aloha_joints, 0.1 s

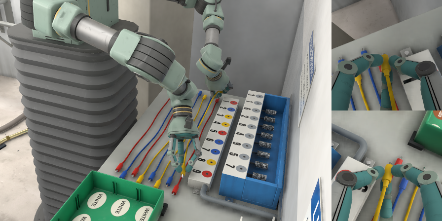R joints 84 15 -129 99 -159 116 60, 487 -233 60, 27 -66 -70, -95 -7 -30, 12, tips 0 -13 146, 14 8 146, -13 6 146. L joints 83 25 -124 96 -156 114 53, 491 291 61, 14 65 -75, 97 5 22, 12, tips 0 12 147, 13 -7 147, -14 -7 146. Torso joints 462. Base. Camera 675 -996 730, -27 81 -52, 94 33 4
[1.446, 0.436, -2.165, 1.683, -2.731, 1.987, 0.920, 0.09, 0.000, 0.012, 0.147, 0.013, -0.007, 0.147, -0.014, -0.007, 0.146, 1.461, 0.264, -2.257, 1.728, -2.777, 2.026, 1.052, 0.09, 0.000, -0.013, 0.146, 0.014, 0.008, 0.146, -0.013, 0.006, 0.146, 0.462, 0.000, 0.000, 0.000]

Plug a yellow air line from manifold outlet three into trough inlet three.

[1.484, 0.454, -2.140, 1.682, -2.650, 1.986, 0.832, 0.00, 0.000, 0.011, 0.146, 0.010, -0.006, 0.146, -0.011, -0.006, 0.145, 1.496, 0.292, -2.208, 1.718, -2.679, 2.008, 0.957, 0.00, 0.000, -0.011, 0.145, 0.011, 0.007, 0.145, -0.010, 0.004, 0.145, 0.462, 0.000, 0.000, 0.000]
